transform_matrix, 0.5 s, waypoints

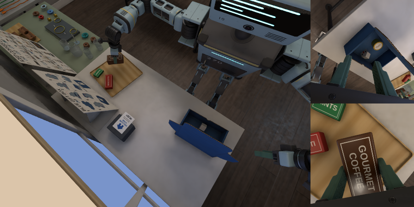R 323 -664 92, 11 -16 -98, -80 -60 1, 56. L 525 295 263, -1 -44 -90, 52 -77 37, 40. Base. Camera 789 -59 915, -34 -21 -92, -50 87 -1
right matrix: 0.588 -0.802 0.109 0.323 -0.785 -0.597 -0.162 -0.664 0.195 0.010 -0.981 0.092; gripper: 0.056
left matrix: 0.855 0.519 -0.010 0.525 0.463 -0.771 -0.438 0.295 -0.235 0.369 -0.899 0.263; gripper: 0.040
base: 0.000 0.000 0.000

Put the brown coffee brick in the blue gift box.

right matrix: 0.772 -0.617 0.149 0.371 -0.603 -0.787 -0.133 -0.479 0.199 0.012 -0.980 0.109; gripper: 0.052
left matrix: 0.855 0.519 -0.012 0.525 0.462 -0.772 -0.436 0.295 -0.235 0.367 -0.900 0.262
